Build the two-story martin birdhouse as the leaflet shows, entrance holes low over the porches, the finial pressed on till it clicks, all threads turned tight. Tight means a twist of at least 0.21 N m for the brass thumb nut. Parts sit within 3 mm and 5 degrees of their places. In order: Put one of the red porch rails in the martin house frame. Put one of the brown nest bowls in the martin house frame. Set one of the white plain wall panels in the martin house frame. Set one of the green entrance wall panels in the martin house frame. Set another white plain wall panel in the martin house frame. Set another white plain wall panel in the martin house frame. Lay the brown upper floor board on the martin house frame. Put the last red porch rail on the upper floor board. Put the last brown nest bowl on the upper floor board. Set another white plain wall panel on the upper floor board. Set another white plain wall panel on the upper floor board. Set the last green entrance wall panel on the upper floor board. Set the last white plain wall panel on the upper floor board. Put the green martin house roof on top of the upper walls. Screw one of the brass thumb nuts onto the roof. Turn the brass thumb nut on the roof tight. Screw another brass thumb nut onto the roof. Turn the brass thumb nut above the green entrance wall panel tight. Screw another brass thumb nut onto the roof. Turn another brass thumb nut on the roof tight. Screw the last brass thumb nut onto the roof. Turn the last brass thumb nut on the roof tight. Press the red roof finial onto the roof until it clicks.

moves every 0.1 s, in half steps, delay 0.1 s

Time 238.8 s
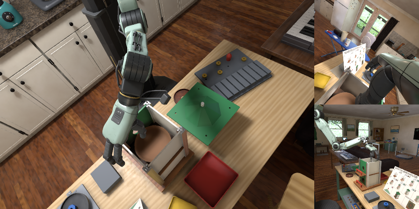C558 R453639299497599485439486422090t519503649i530612650m508613650r487549580e455612415

R558490535502498502500t500511500i500490500m500489500
R564488541502498502500t500511500i500490500m500489500
R568488547502496502500t500510500i500489500m500489500
R570492553502496502500t500509500i500489500m500489500
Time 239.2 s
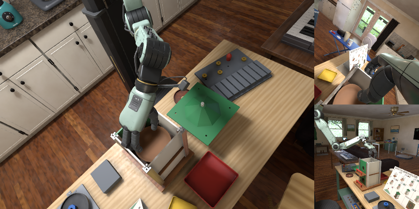C558 R468637308495599486441486420060t519518649i530598650m508597650r487549580e461615420

R571494555500496502500t500508500i500489500m500489500
R569498555500496502500t500508500i500489500m500489500
R567506557502496502500t500509500i500489500m500490500
R565510559502498502500t500503500i500495500m500495500
